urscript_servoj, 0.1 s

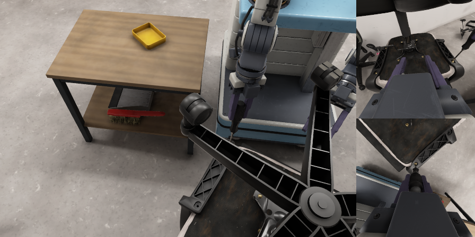R joints 10 31 126 0 16 -31, 654 -253 662, 13 -2 -99, 35 -93 7, 27. L joints -29 58 141 0 -84 0, 679 -38 650, 79 -45 -42, -49 -87 0, 50. Torso joints 494. Camera 1136 -346 1288, -58 -9 -81, -14 99 -1
servoj([0.1792, 0.5444, 2.1915, -0.0033, 0.2756, -0.5369]) # right
rq_move(168) # right
servoj([-0.5088, 1.0109, 2.4622, -0.0035, -1.4743, -0.0023]) # left
rq_move(96) # left
set_torso([0.494])

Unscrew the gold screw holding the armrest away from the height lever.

servoj([0.1850, 0.5456, 2.1894, 0.0288, 0.2785, -0.0094]) # right
rq_move(255) # right
